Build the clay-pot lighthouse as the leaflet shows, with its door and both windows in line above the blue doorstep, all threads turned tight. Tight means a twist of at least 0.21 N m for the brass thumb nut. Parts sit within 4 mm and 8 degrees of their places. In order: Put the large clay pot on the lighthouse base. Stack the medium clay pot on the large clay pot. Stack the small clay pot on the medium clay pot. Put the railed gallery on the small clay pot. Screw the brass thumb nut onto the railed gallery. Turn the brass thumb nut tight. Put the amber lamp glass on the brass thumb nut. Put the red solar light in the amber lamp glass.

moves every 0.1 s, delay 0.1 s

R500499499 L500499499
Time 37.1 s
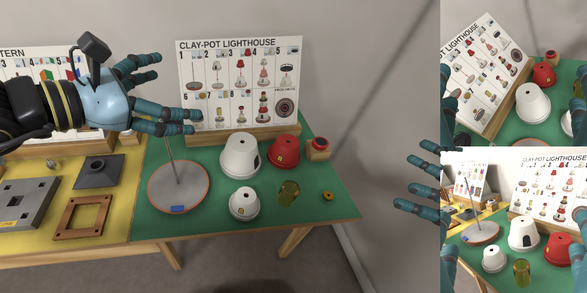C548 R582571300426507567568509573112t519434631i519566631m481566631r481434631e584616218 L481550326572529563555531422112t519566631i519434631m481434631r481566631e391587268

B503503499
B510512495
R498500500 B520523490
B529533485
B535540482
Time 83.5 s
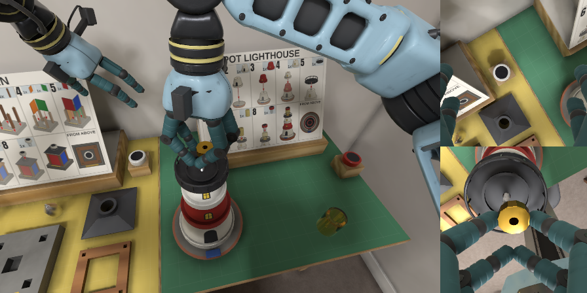C548 R492564303497599485595499469024t519480631i519520631m481507627r481493627e566535304 L441564350514591540594500466112t518564631i519436631m481436631r481564631e389549277

R498509499
hold
R500500498500500501500
hold
R501499499
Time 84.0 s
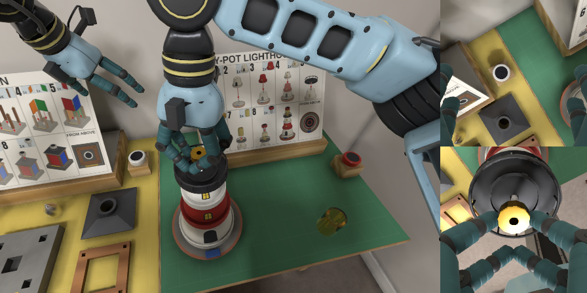C548 R491566303496599485595500469024t519480631i519520631m481507627r481493627e566536304 L441564350514591540594500466112t518564631i519436631m481436631r481564631e389549277

hold
hold
R502500499 L502499499
R503500499 L503499499
hold
hold
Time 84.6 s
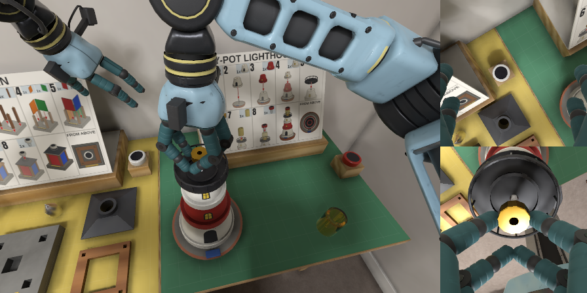C548 R491566304495599485595500469024t519480631i519520631m481507627r481493627e566537304 L442564350514591540594500466112t518564631i519436631m481436631r481564631e389549277

hold
hold
R501500499501500499500
R500501499501500498500
R500503499501500497500
R500505499
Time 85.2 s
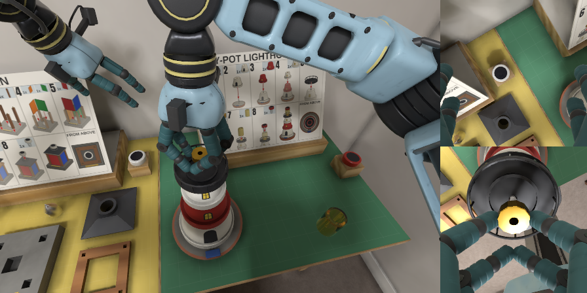C548 R491567304497599486595498469024t519480631i519520631m481507627r481493627e565536304 L442564350514591540594500466112t518564631i519436631m481436631r481564631e389549277

R501506499
R501507499
R502507499
R502507499
R501507499
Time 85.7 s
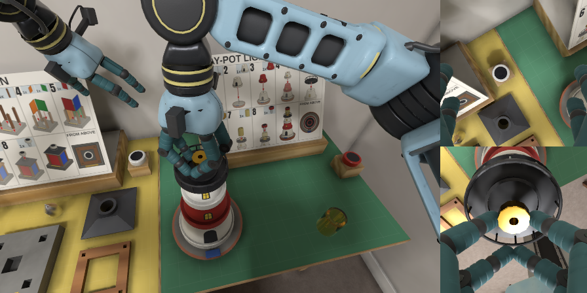C548 R491570304498599486595497469024t519480631i519520631m481507627r481493627e565538304 L442564350514591540594500466112t518564631i519436631m481436631r481564631e389549277

R501507499
R501506499
hold
hold
Ri500482493
